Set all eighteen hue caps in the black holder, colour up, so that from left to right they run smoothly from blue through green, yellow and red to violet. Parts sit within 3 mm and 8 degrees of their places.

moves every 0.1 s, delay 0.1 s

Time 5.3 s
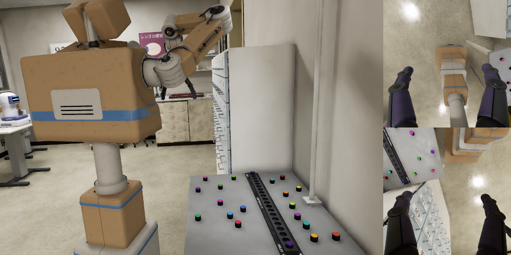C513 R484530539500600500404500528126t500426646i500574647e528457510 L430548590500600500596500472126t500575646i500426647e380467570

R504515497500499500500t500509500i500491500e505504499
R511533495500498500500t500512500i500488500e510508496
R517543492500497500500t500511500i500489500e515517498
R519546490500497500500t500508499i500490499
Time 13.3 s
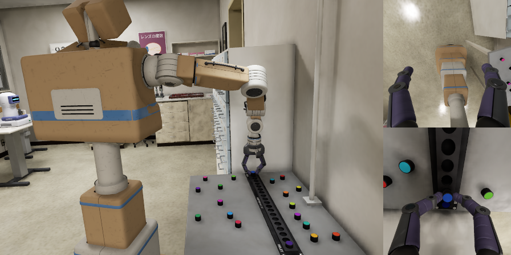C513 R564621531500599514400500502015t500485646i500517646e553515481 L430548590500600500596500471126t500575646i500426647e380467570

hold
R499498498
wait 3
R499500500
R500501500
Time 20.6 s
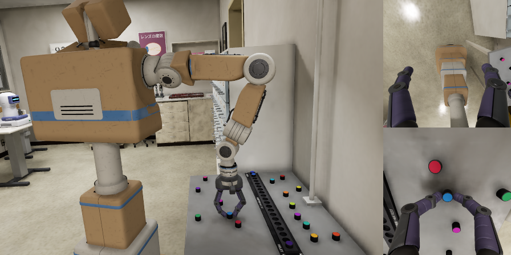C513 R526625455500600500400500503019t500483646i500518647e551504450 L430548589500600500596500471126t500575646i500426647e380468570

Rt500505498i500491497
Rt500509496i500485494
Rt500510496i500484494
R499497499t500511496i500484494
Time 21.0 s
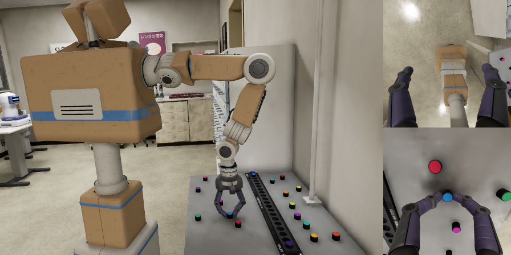C513 R526625455500600500400500503016t500484646i500517646e551504449 L430548589500600500596500471126t500575646i500426647e380468570

R499488500e499489497 Le502500499
R501479504501500500500e497479494
R508475516
R516477530502500500500
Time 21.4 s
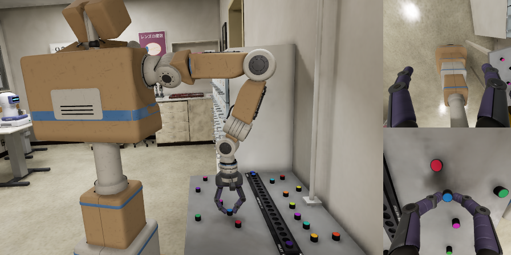C513 R526621456500600500400500503015t500485646i500517646e550499448 L430548589500600500596500472126t500575646i500426647e380467570

R521485540503500500500
R524493544503500500500
R524498546502500500500
R524499546502500500500
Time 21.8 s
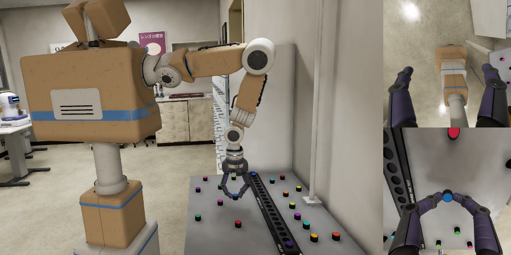C513 R535615471500600504400500503015t500485646i500517646e549494447 L430548590500600500596500472126t500575646i500426647e380467570

R523499546503500499500
R523499546503500499500
R523498545503500499500
R524498546
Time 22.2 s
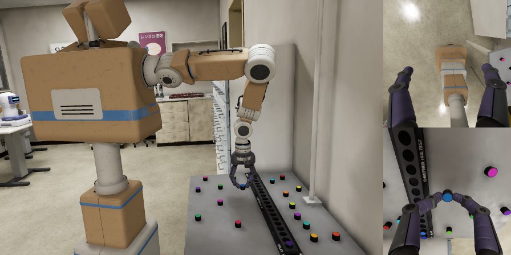C513 R545615490500600507400500503015t500485646i500517646e551500452 L430548589500600500596500471126t500575646i500426647e380467570

R524498545502500500500
R524498546503500500500
R523499544503500499500
R522500542503500499500
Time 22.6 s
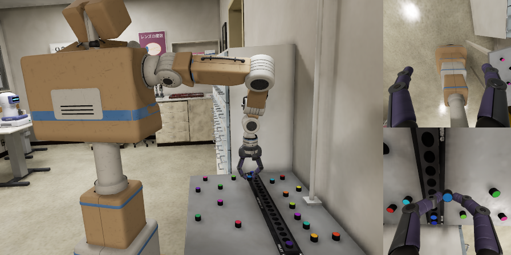C513 R556615509500599511400499503015t500485646i500517646e553508461 L430548590500600500596500471126t500575646i500426647e380467570

R516505532
R510509522
R504510509501500499500
R501509502
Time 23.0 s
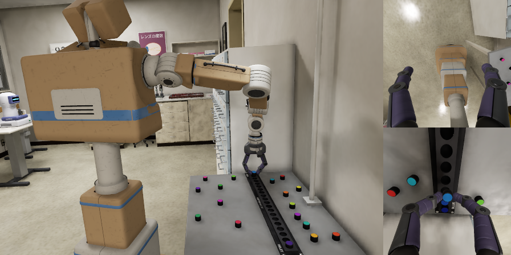C513 R564618523500599513400499503015t500485646i500517646e553515472 L430548590500600500596500471126t500575646i500426647e380467570

hold
R498501499
hold
hold
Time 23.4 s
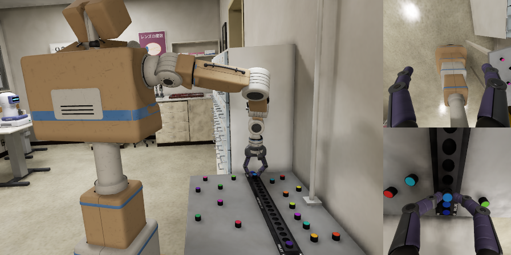C513 R564621524500599514400500503015t500485646i500517646e553516473 L430548589500600500596500471126t500575646i500426647e379467570

R499498499
hold
hold
R499497498
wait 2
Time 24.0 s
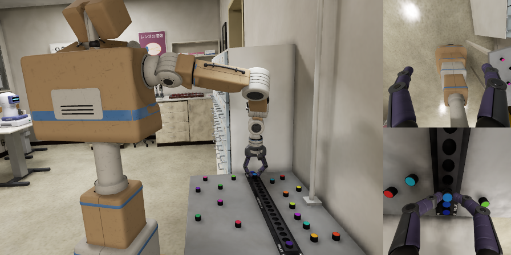C513 R564621524501599514400500503015t500485646i500517646e553516473 L430548590500600500596500471126t500575646i500426647e380467570

hold
R499501500e500500506
R499503500
R499502499
R499501498499500500500
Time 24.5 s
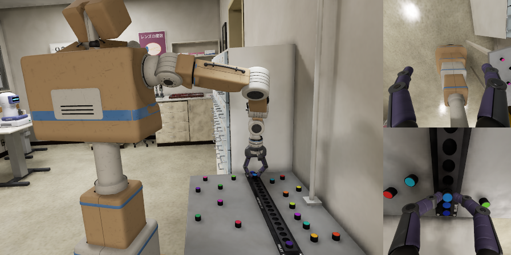C513 R564621524501599514400500503015t500485646i500517646e553516474 L430548590500600500596500471126t500575646i500426647e380467570

R499501499496500500500
R498502501494500500500
R498501501495500500500
hold
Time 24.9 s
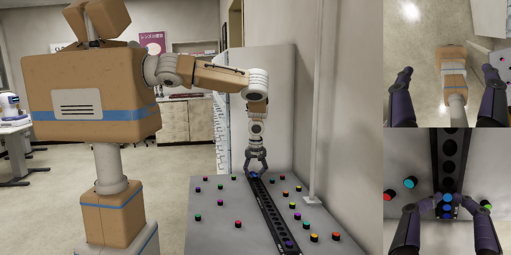C513 R564623524500600510400500502015t500484646i500517646e552518477 L430548589500600500596500471126t500575646i500426647e380467570

hold
Rt500509497i500488496
Rt500503499i500496499
Rt500499500i500501500
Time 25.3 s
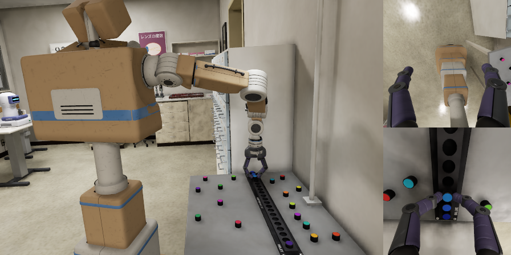C513 R564623524500600508400500503016t500484646i500516646e552518478 L430548589500600500596500471126t500575646i500426647e380467570

Rt500497500i500503500
Rt500496499i500506500
Rt500493500i500509501
Rt500494500i500510501
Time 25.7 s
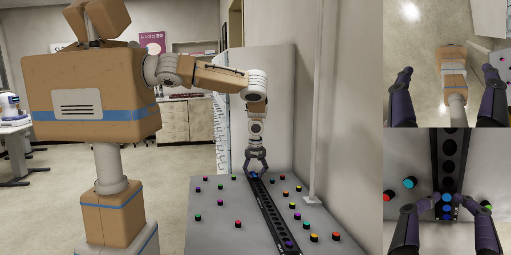C513 R564623524500600507400500503022t500480646i500519645e552518478 L430548590500600500596500471126t500575646i500426647e380467570

Rt500497500i500509501
R499497500i500501500
R499489500i500498500
R502481498499500500500i500497500
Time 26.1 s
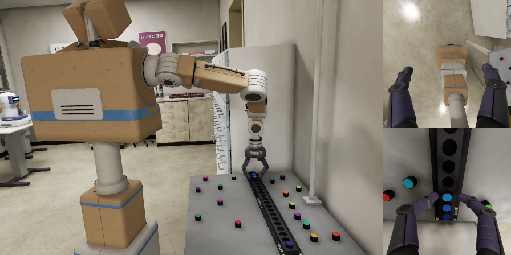C513 R564623524500600507400500502034t500475646i500527646e552518478 L430548590500600500596500471126t500575646i500426647e380467570

R514479494498500500500
R527482490497500500500
R535489488496500500500
R535498487496500500500
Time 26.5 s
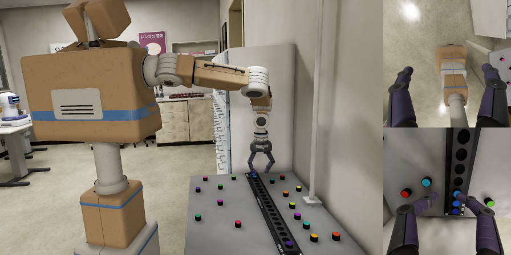C513 R572616522500600504400500503032t500476646i500524646e553515477 L430548589500600500596500471126t500575646i500426647e380467570

R525506490497500500500
R513509495498500499500
R504506497
hold
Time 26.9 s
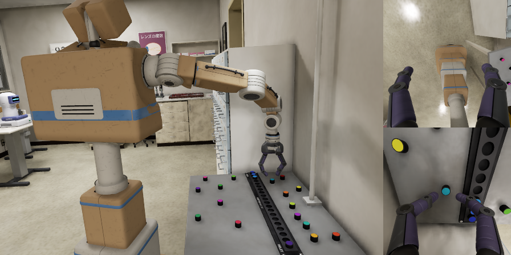C513 R582619518500600500400499502032t500476646i500524646e552518483 L430548590500600500596500471126t500575646i500426647e379467570

hold
hold
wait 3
R497498500
hold
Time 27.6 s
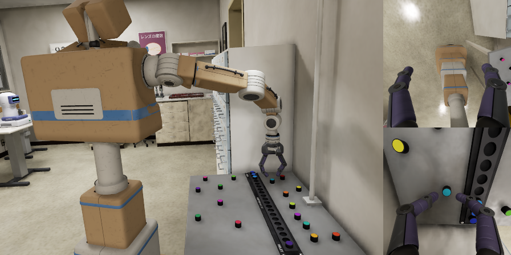C513 R582619518500600500400500503032t500476646i500524646e552518484 L430548590500600500596500471126t500575646i500426647e379467570

hold
hold
R499506499
R500513500
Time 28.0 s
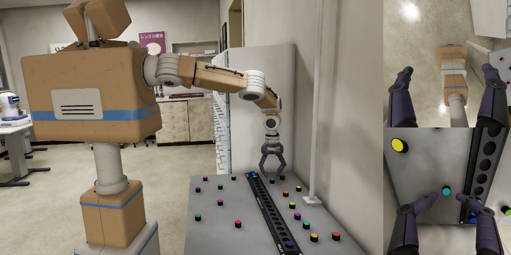C513 R582619518500600500400500503032t500476646i500524646e552518484 L430548590500600500596500471126t500575646i500426647e379467570

R499514500
R499510499
R498505498
hold
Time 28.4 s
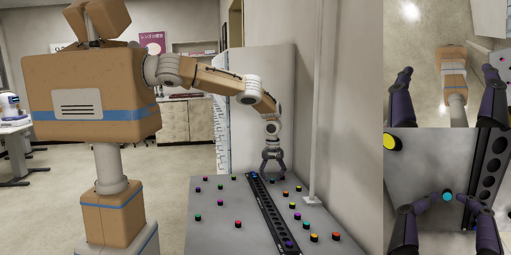C513 R582625519500600500400500503032t500476646i500524646e550522487 L430548590500600500596500471126t500575646i500426647e379467570

hold
hold
Rt500505500i500495500
hold
Rt500505500
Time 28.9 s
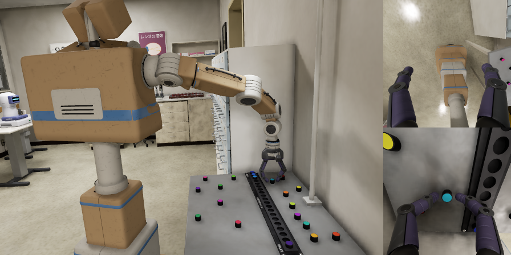C513 R582625519500600500400500503027t500478646i500522646e550523487 L430548590500600500596500471126t500575646i500426647e379467570

Rt500505500i500495500
Rt500505500i500495500
Rt500505500
Rt500502499i500496499
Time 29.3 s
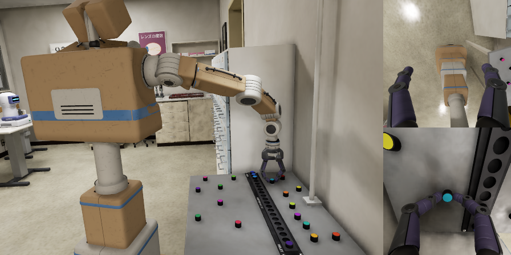C513 R582625519500600500400500503018t500483646i500518647e550523487 L430548590500600500596500471126t500575646i500426647e379467570

Rt500506497i500490496
Rt500509495i500484493
Rt500510496
R498493499t500510496i500484494
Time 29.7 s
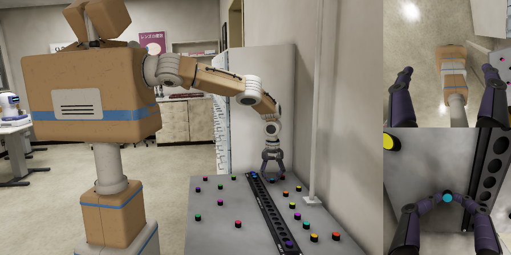C513 R582625519500600500400500503016t500484645i500517646e550523487 L430548590500600500596500471126t500575646i500426647e379467570

R498484499
R491477498502500500500
R479474497505500500500
R467479496508500500500
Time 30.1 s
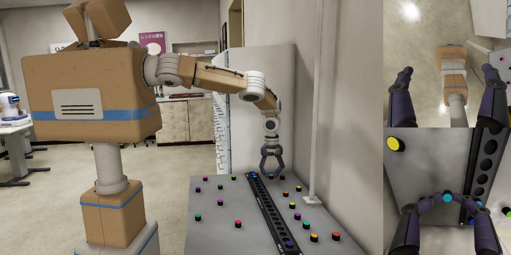C513 R580619518500600502400500503015t500484645i500516646e552519483 L430548590500600500596500471126t500575646i500426647e379467570

R459488495508500500500
R461499496507500501500
R474508498505500501500
R486511498503500501500
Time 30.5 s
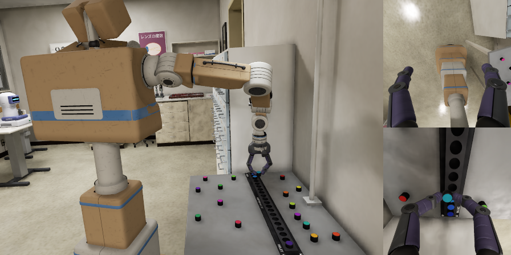C513 R566616517501599512400500503015t500484645i500516646e554512468 L430548589500600500596500471126t500575646i500426647e379467570

R494510499
R498506499
hold
R499499499
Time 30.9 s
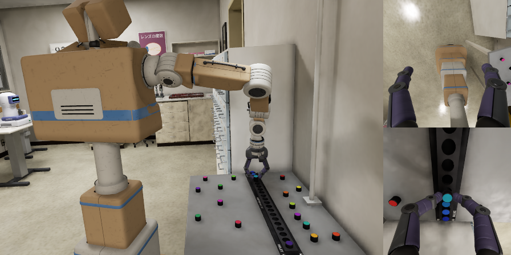C513 R564621517500599514400500503015t500484645i500516646e553514468 L430548590500600500596500471126t500575646i500426647e380467570

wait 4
R499498500
hold
hold
hold
R499501499
R499503498
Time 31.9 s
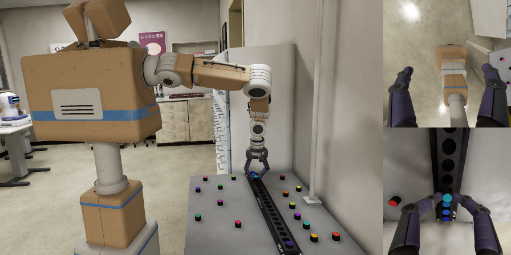C513 R564621518500599514400500503015t500484645i500516646e553514468 L430548590500600500596500471126t500575646i500426647e380467570

R499503497
hold
R498501499497500500500
R498502501495500500500
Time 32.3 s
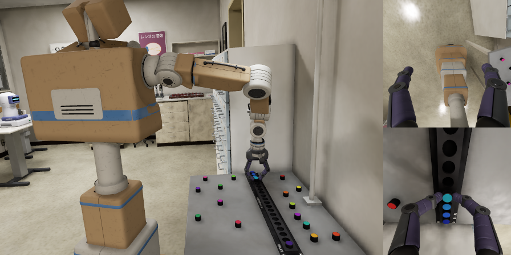C513 R564622517500599514400500503015t500484645i500516646e553514468 L430548590500600500596500471126t500575646i500426647e380467570

R499501502496500499500
hold
R499499499499500500500
hold
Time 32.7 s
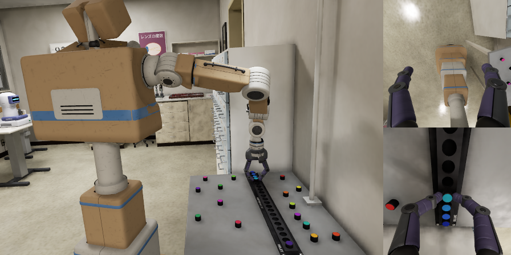C513 R564623517501600509400500503015t500484645i500516646e553516471 L430548590500600500596500471126t500575646i500426647e380467570

R499499499500500500500
Rt500507498i500488496
Rt500503499i500496499
Rt500499500i500501500
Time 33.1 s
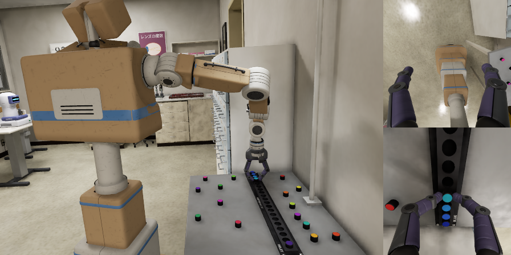C513 R564623517500600508400500503015t500484645i500516646e553516472 L430548590500600500596500471126t500575646i500426647e380467570

Rt500497500i500503500
Rt500496500i500505500
Rt500494500i500507501
Ri500508501
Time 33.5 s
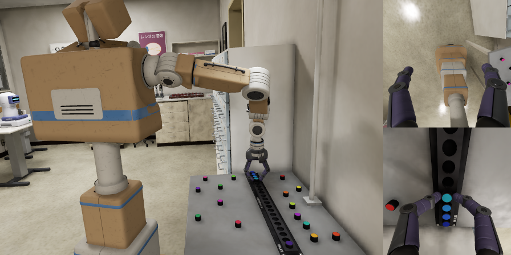C513 R564623517500600508400500503021t500481646i500518645e553516472 L430548590500600500596500471126t500575646i500426647e380467570

Ri500508501
R499497499i500503500
R499487497
R501478492i500498500
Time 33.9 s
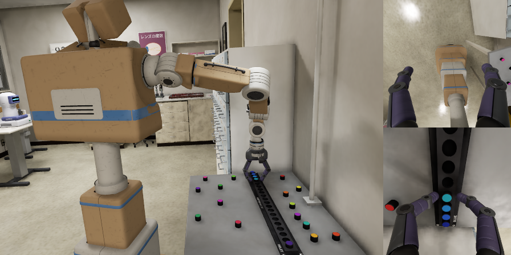C513 R564623517500600508400500503033t500476646i500526646e553516472 L430548590500600500596500471126t500575646i500426647e380467570

R505478475499500500500
R509484458
R511491447498500500500
R512496445
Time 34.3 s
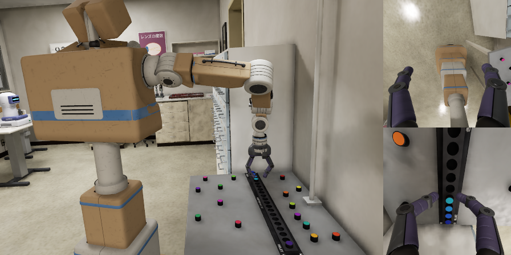C513 R567616508501600508400500503031t500476646i500524646e553509463 L430548590500600500596500471126t500575646i500426647e380467570

R512498445499500500500
R513498444499500500500
R512498445498500500500
R513498444498500500500
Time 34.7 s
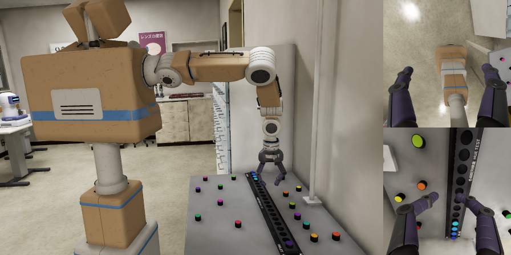C513 R572615485500600506400500503031t500476646i500524646e552501453 L430548589500600500596500471126t500575646i500426647e380467570

R512498445e496492487
R512498446499500500500
R512499445498500500500
R513499443
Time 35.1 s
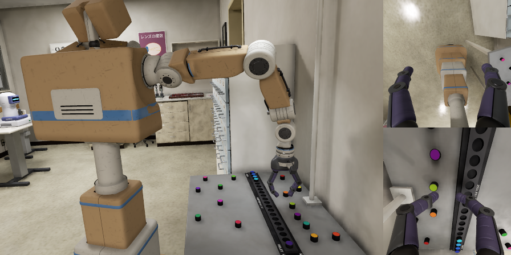C513 R577615463500600504400500503031t500476646i500524646e550496448 L430548589500600500596500471126t500575646i500426647e380467570

R512499446498500499500
R511501450
R507506463
R504510477499500500500
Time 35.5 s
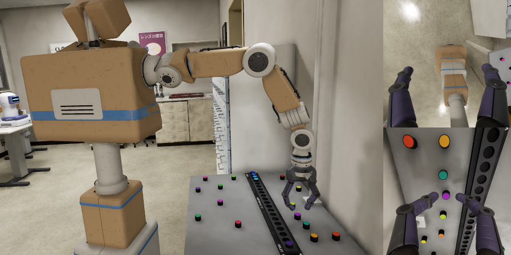C513 R582616440500600501400500503031t500476646i500524646e550497447 L430548589500600500596500471126t500575646i500426647e380467570

R501507490
hold
hold
hold
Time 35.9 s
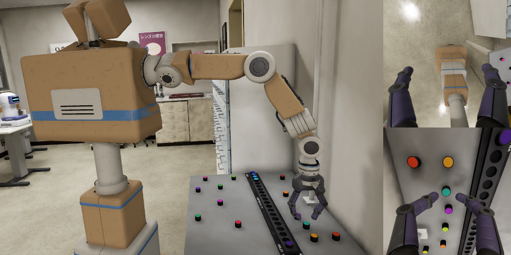C513 R584619434500600500400500502031t500476646i500524646e550502449 L430548590500600500596500471126t500575646i500426647e380467570

R500506500
R501513501
R500514501
R499510500
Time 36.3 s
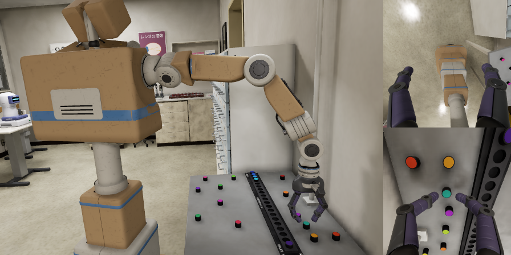C513 R584622434500600500400500503031t500476646i500524646e551506451 L430548589500600500596500471126t500575646i500426647e380467570

R498505500
hold
hold
Rt500504500i500496500
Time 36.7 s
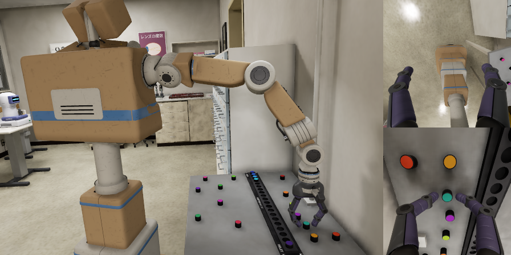C513 R584625435500600500400500503031t500476646i500524646e551510453 L430548589500600500596500471126t500575646i500426647e380467570

hold
Rt500504500i500496500
Rt500504500i500496500
R498498499t500504500i500496500
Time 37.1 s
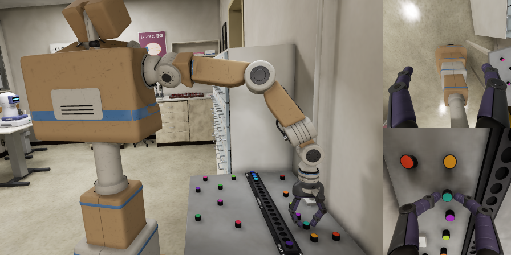C513 R584625435500600500400500503023t500480646i500520646e551510453 L430548589500600500596500471126t500575646i500426647e380467570

Rt500504500i500496500
Rt500499500i500499500
Rt500503499i500494498
Rt500508497i500488495
Rt500511496i500485494
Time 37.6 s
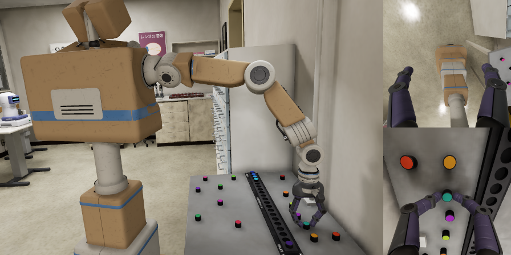C513 R584625435500600500400500503019t500482646i500517646e551510453 L430548589500600500596500471126t500575646i500426647e380467570

R499496500
R498488501t500510496i500485495
R497479505501500500500
R493475518502500500500e499469490 Le502501499
